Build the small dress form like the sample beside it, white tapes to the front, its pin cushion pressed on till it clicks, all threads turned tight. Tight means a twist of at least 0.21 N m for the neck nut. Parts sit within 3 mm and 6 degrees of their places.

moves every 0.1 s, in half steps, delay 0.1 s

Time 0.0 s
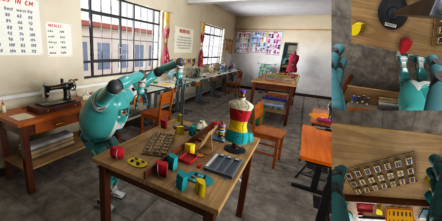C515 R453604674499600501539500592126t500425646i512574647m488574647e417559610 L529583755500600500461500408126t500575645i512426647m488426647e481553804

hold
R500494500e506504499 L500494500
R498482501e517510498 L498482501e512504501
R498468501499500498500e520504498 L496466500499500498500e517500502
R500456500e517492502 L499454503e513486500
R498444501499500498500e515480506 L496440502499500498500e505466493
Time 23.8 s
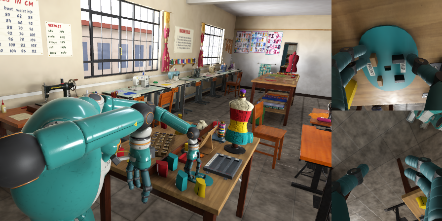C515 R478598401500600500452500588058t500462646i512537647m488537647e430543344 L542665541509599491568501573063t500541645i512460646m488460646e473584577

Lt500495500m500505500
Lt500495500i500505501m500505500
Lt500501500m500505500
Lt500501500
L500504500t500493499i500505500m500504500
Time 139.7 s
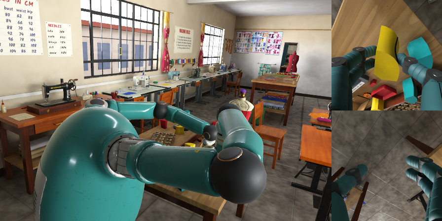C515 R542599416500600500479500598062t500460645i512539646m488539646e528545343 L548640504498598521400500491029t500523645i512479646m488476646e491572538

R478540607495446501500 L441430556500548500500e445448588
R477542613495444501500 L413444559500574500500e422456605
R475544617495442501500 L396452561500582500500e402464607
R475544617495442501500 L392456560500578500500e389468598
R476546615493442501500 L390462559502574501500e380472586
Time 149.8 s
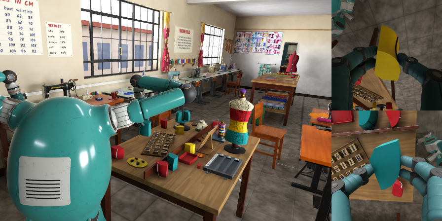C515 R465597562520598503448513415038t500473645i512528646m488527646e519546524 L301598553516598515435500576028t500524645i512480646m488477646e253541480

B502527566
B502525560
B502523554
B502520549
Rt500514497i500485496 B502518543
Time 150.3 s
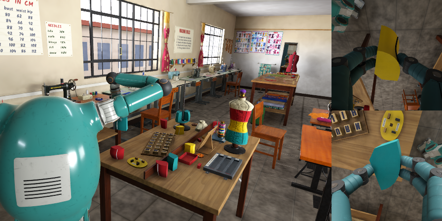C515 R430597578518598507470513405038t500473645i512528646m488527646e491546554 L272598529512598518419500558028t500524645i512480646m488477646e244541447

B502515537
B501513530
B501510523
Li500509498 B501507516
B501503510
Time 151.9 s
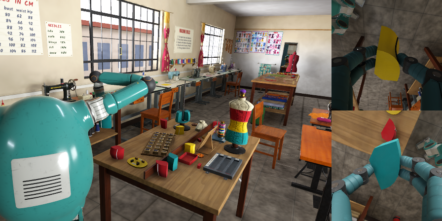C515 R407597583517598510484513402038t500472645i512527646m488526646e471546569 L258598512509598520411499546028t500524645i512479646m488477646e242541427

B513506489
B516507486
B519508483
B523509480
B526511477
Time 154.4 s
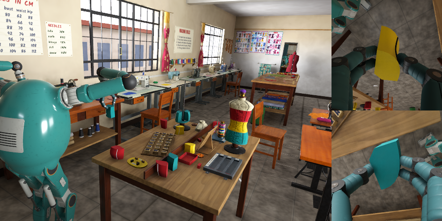C515 R402597638520598497425513435037t500472645i512527646m488526646e442546586 L242598678520598509461499592028t500524645i512479646m488477646e175541623

B571526440
B571526439
B572526438
B572526438
B571527439
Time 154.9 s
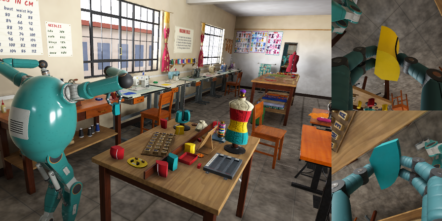C515 R409597656518598493412513454037t500472645i512527646m488526646e436546596 L263598732521598504483499598028t500524645i512479646m488477646e185541693

B571527439
B571526439
B571526439
B570526440
B568526442
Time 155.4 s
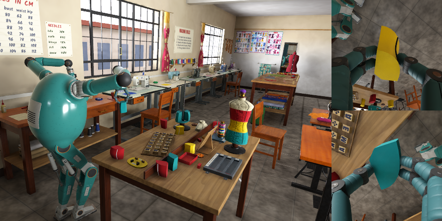C515 R420597671516598489404513475037t500472645i512527646m488526646e433546607 L295598779522598499506499600028t500524645i512479646m488477646e211541760

B568525442
B567525443
B565525444
B564524444
B563523446
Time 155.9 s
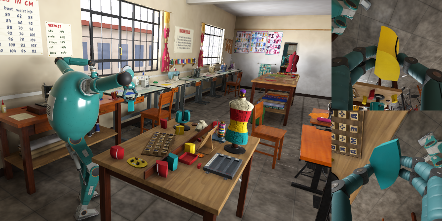C515 R434597684513598485401513497037t500472645i512527646m488526646e432546618 L335598816521598494528500596028t500524645i512479646m488477646e248541816

B561523448
B559523449
B556522452
B554521454
Lt500485495i500510496m500514496 B552520455
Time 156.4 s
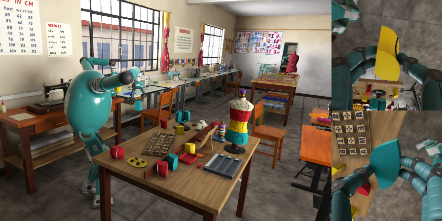C515 R448597692510598483402513516037t500472645i512527646m488526646e433546628 L377598841519598490546500589028t500524645i512479646m488477646e292541858

B550519456
B547518460
B544518462
B541517464
B539515466
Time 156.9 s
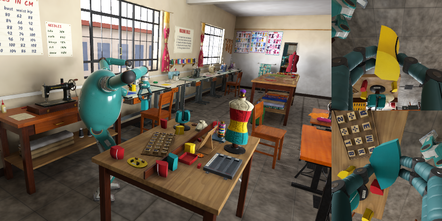C515 R460597696507598482406513532037t500472645i512527646m488526646e435546635 L415598855518598487560500580028t500524645i512480646m488477646e333541885

B536514469
B533513472
B530512474
B527511476
B523510479
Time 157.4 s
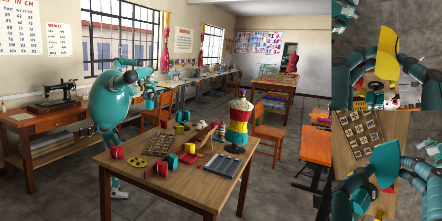C515 R469597698505598481410513542037t500472645i512527646m488526646e438546640 L442598861516598485568500573028t500524645i512480645m488477646e365541900

B520509482
B517507486
B514506489
B510505491
B507503494
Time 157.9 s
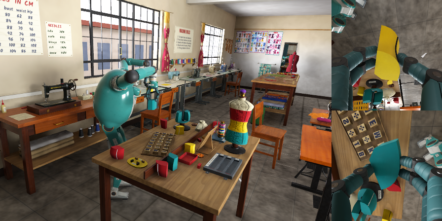C515 R475597699504598481413513548037t500472645i512527646m488526646e439546643 L458598863515598484573500568028t500524645i512480645m488477646e383541907

B503501497
hold
hold
hold
hold
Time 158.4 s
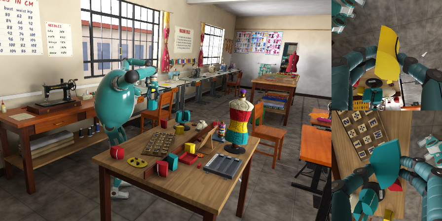C515 R475597699504598481414513549037t500472645i512527646m488526646e439546644 L460598863515598484574499568028t500524645i512480645m488477646e386541908

hold
Rt500515495i500487497
hold
hold
hold
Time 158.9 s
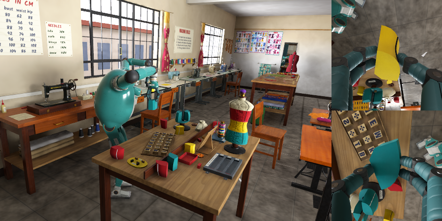C515 R475597699504598481414513549037t500473645i512527646m488526647e439546644 L460598863515598484574499568028t500524645i512480645m488477646e386541908

B501502497
B504506488
B507511477
B511516466
B515522455
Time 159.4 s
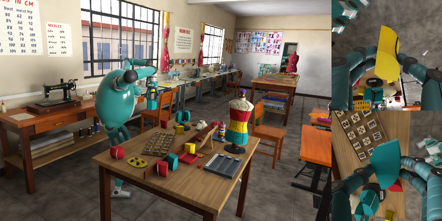C515 R474597698503598481416513552037t500473645i512528646m488526647e436546645 L465598863515598484576499565028t500524645i512480645m488477646e392541911

B518526446
B520529439
B522532433
B524533430
B525534428
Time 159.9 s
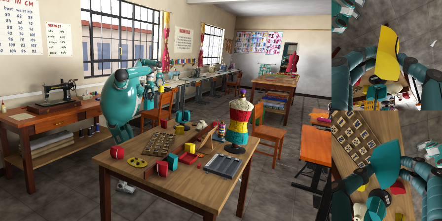C515 R466597699499598480428513568037t500473645i512528646m488527647e417546654 L491598861511598481588499548028t500524645i512480645m488477646e430541923

B525534428
B524534428
B522532432
B520529439
B518525447
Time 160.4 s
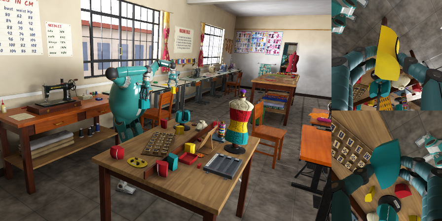C515 R456597701494598481449513585037t500473645i512528646m488527647e397546671 L524598851505598479597500523028t500524645i512480645m488477646e481541927

B515521455
B511517465
B507511477
B504506488
hold
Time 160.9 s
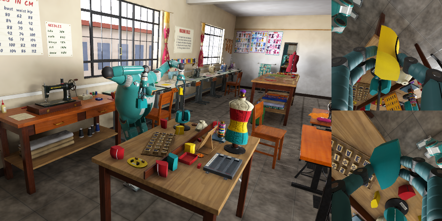C515 R451597704491598482463513592037t500473645i512528646m488527647e388546683 L541598842502598478600500507028t500524645i512480645m488477646e511541923

hold
hold
hold
Li500509498
hold
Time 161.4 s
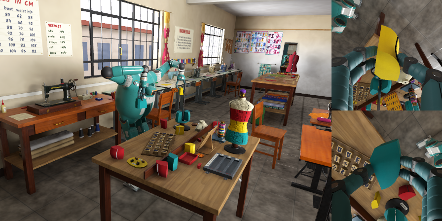C515 R451597704491598483463513592037t500473645i512528646m488527647e388546683 L542598841502598478600499507028t500524645i512480645m488477646e512541923

hold
R502500503
R514502515500498500500
R531504530500496500500
R555508550500496500500
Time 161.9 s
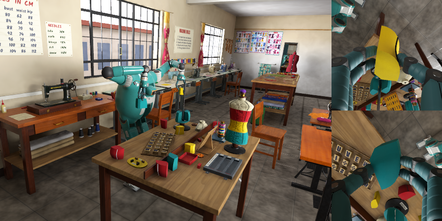C515 R452598705491598483463513592037t500473645i512528646m488527647e390546682 L542598841502598478600499507029t500524645i512479646m488477647e512541923

R574512569500494500500
R586516580503492501500
R590516587503490501500e649502512
R592514588502490499500e642486531
R592514588502492499500e634488544
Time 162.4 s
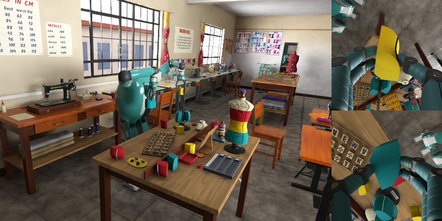C515 R471601723491598483457511589037t500473645i512528646m488527647e425550680 L542598841502598479600499507029t500524645i512479646m488477647e512541923

R592516588503492501500e623484556
R590516587502490499500e614486564
R592516588502490499500e608498570
R592518588503490501500
R594514584502490499500
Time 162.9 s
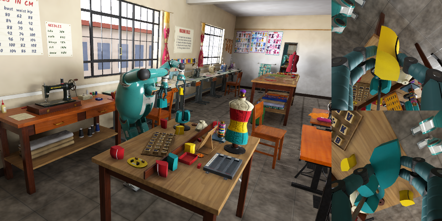C515 R496606747492598483450510586037t500473645i512528646m488527647e459547696 L542598841502598479600500507029t500524645i512479646m488477647e512541922

R595518579502490499500
R601526570502488499500
R606534552502486499500
R605544517503484501500e542528564
R598550481503484501500
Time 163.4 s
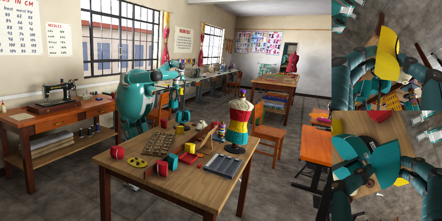C515 R523612767493598483441509580037t500473645i512528646m488527647e480553719 L542598841502598478600499507029t500524645i512479646m488477647e512541923

R576546459502488499500
R550540453502490499500
R529530452
R514522460
R505510475
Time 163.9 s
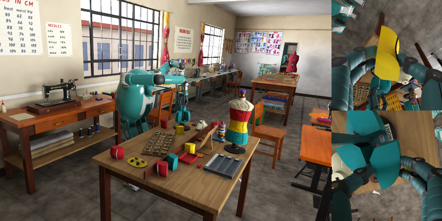C515 R541623759493599484433507574037t500473645i512528646m488527647e484561724 L542598841502598478600499507029t500524645i512479646m488477647e512541923

hold
hold
R500500500
hold
R499502496
R500504493502500499500
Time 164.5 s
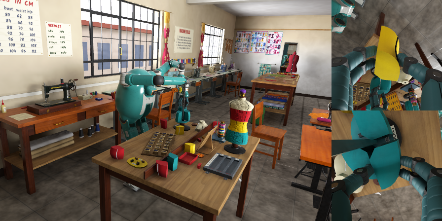C515 R542625756494599484433508574037t500473645i512528646m488527647e484562723 L542598841502598478600499507029t500524645i512479646m488477647e512541923

R502504492
R500504493502500499500
R500504493
R500504493503500501500
R501504490
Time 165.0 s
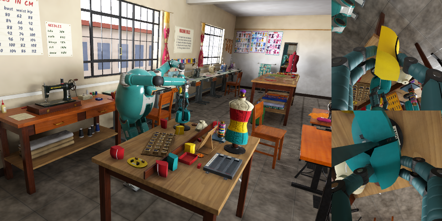C515 R542626754495599486433507574037t500473645i512528646m488527647e483563721 L542598841502598478600499507029t500524645i512479646m488477647e512541923

R500506493
R499508496
R499508498
R500504500
hold
